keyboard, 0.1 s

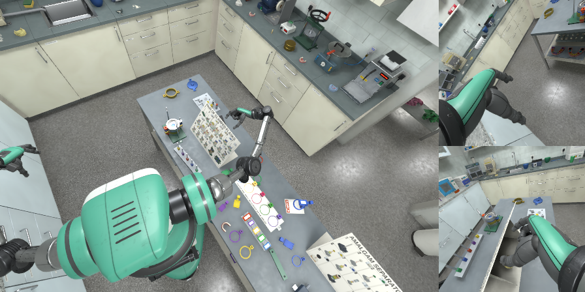R 169 979 669, -63 67 -39, -53 0 85, 46, tips 15 5 124, 15 88 126, 6 44 74, -10 40 65, -22 40 58. L -733 892 335, 0 100 0, 2 0 -100, 94, tips 15 8 124, 23 -99 126, 7 -102 126, -10 -40 66, -22 -39 60. Base. Camera 1214, 9 88 46, 99 -10 0

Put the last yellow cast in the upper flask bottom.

R> d5 f1 w3 L> x1
